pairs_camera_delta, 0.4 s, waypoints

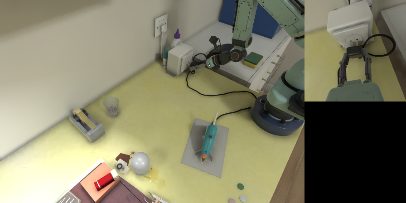R 201 -164 849, -60 5 80, 65 -56 52, 35. Camera 579, 0 -67 -74

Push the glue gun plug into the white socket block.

position x=-7 y=-8 z=+6 rotation rx=+0.0 ry=+0.3 rz=-1.0 grip=-10
